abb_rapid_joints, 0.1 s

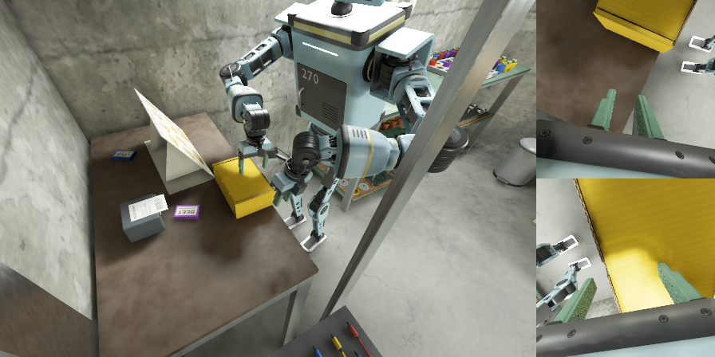R joints 82 6 -88 84 63 -87 -2, 444 36 85, 10 -1 -100, 98 -16 10, 90. L joints 85 55 -80 100 81 -73 -46, 500 275 153, 15 -19 -97, -99 -2 -15, 30. Torso joints 495. Base. Camera 841 641 719, -45 -57 -69, -80 60 2
T_ROB_R: MoveAbsJ [81.5,5.6,-88.0,83.8,63.1,-87.2,-2.5], vmax, fine, tool0;
T_ROB_R: g_MoveTo 89.8;
T_ROB_L: MoveAbsJ [85.2,55.1,-80.1,99.9,81.3,-72.9,-45.7], vmax, fine, tool0;
T_ROB_L: g_MoveTo 30.2;
Set_torso [494.9];
Set_base [0.0,0.0,0.0];

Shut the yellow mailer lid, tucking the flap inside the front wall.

T_ROB_R: MoveAbsJ [82.6,5.9,-86.7,84.4,64.9,-88.7,-2.8], vmax, fine, tool0;
T_ROB_R: g_MoveTo 90.0;
T_ROB_L: MoveAbsJ [85.0,52.3,-80.4,100.4,76.7,-71.1,-42.7], vmax, fine, tool0;
T_ROB_L: g_MoveTo 30.8;
Set_base [0.1,-0.2,0.0];
